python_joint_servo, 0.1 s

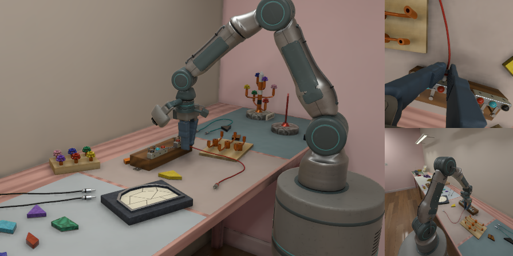R joints -10 23 112 -4 47 16, 508 69 53, -2 -6 -100, 6 100 -6, 8. Torso joints 101. Base. Camera -299 1431 604, 48 -83 -29, -86 -51 3
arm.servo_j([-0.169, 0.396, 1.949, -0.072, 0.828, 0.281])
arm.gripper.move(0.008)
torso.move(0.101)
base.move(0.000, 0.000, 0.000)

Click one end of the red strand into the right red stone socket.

arm.servo_j([-0.171, 0.384, 1.974, -0.073, 0.807, 0.290])
arm.gripper.move(0.012)
